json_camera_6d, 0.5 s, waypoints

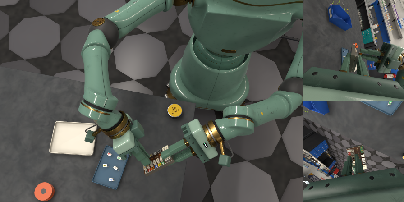R -17 153 768, 50 69 52, -12 -53 84, 10. L 45 152 776, -85 49 19, -51 -70 -50, 19. Camera 1747, 0 -40 -92
{"right": {"position": [-0.017, 0.153, 0.768], "rotation": [-0.856, 0.483, 0.183, -0.122, -0.534, 0.837], "gripper": 0.010}, "left": {"position": [0.045, 0.152, 0.776], "rotation": [0.116, 0.524, -0.844, -0.509, -0.698, -0.503], "gripper": 0.019}}

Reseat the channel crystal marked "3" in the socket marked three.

{"right": {"position": [-0.015, 0.156, 0.770], "rotation": [-0.856, 0.483, 0.182, -0.123, -0.533, 0.837], "gripper": 0.009}, "left": {"position": [0.045, 0.152, 0.775], "rotation": [0.118, 0.523, -0.844, -0.507, -0.699, -0.504], "gripper": 0.000}}
